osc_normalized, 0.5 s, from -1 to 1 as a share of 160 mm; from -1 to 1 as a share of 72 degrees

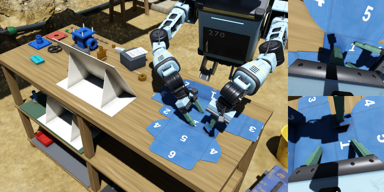R 635 28 18, 6 65 -76, 100 -9 0, 96. L 673 110 37, -3 -23 -97, -12 -97 23, 0. Base. Camera 1609 232 924, -69 -34 -63, -45 89 1

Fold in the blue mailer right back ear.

[0.000, 0.000, 0.000, 0.000, 0.000, 0.000, -0.75, -0.004, -0.037, -0.142, 0.057, -0.006, 0.000, 1.00, 0.000, 0.000, 0.000]
